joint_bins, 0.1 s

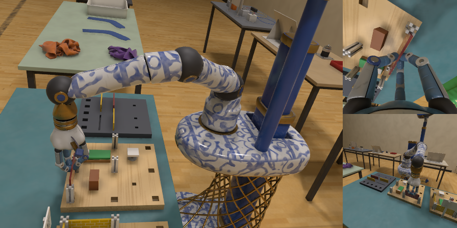R joints -45 60 -45 63 39 74 8, 594 237 77, -5 -1 -100, 100 -8 -5, 1, tips 0 -12 146, 6 3 146, -5 4 144. Torso joints 498. Base. Camera 497 920 692, -22 -83 -51, -98 17 15

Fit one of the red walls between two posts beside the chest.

129 130 129 128 129 126 128 0 128 128 128 128 128 128 128 128 128 128 128 128 128
